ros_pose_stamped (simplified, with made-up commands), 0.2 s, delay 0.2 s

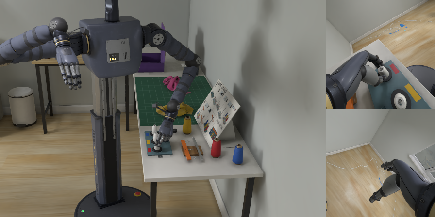R 440 -321 1359, 0 0 -100, 100 0 0, 96, tips 15 -12 123, 21 106 124, 4 106 125, -13 107 122, -28 104 102. L 230 176 838, -17 -27 -95, -84 54 0, 24, tips 15 -26 124, 24 -65 125, 7 -65 125, -10 -43 56, -22 -42 51. Base. Camera 1841 -687 1903, -79 44 -42, 47 88 2
right_pose: {position: {x: 0.4395, y: -0.3208, z: 1.3586}, orientation: {x: -0.707, y: -0.707, z: 0.000, w: 0.000}}
right_gripper: {position: 0.0960}
right_thumb: {thumb_x: 0.0150, thumb_y: -0.0120, thumb_z: 0.1231}
right_index: {index_x: 0.0211, index_y: 0.1057, index_z: 0.1242}
right_middle: {middle_x: 0.0040, middle_y: 0.1063, middle_z: 0.1253}
right_ring: {ring_x: -0.0125, ring_y: 0.1067, ring_z: 0.1216}
right_little: {little_x: -0.0281, little_y: 0.1044, little_z: 0.1022}
left_pose: {position: {x: 0.2305, y: 0.1762, z: 0.8382}, orientation: {x: 0.475, y: -0.865, z: 0.079, w: 0.140}}
left_gripper: {position: 0.0237}
left_thumb: {thumb_x: 0.0151, thumb_y: -0.0263, thumb_z: 0.1242}
left_index: {index_x: 0.0237, index_y: -0.0649, index_z: 0.1254}
left_middle: {middle_x: 0.0066, middle_y: -0.0650, middle_z: 0.1254}
left_ring: {ring_x: -0.0101, ring_y: -0.0431, ring_z: 0.0558}
left_little: {little_x: -0.0218, little_y: -0.0417, little_z: 0.0508}
base: {forward: 0.0000, left: 0.0000, turn_left: 0.000}

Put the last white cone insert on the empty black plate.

right_pose: {position: {x: 0.4395, y: -0.3208, z: 1.3587}, orientation: {x: -0.707, y: -0.707, z: 0.000, w: 0.000}}
left_pose: {position: {x: 0.2352, y: 0.1746, z: 0.8765}, orientation: {x: 0.468, y: -0.869, z: 0.078, w: 0.137}}
left_gripper: {position: 0.0373}
left_thumb: {thumb_x: 0.0150, thumb_y: -0.0202, thumb_z: 0.1242}
left_index: {index_x: 0.0236, index_y: -0.0730, index_z: 0.1254}
left_middle: {middle_x: 0.0065, middle_y: -0.0731, middle_z: 0.1253}
left_ring: {ring_x: -0.0101, ring_y: -0.0415, ring_z: 0.0598}
left_little: {little_x: -0.0218, little_y: -0.0407, little_z: 0.0543}
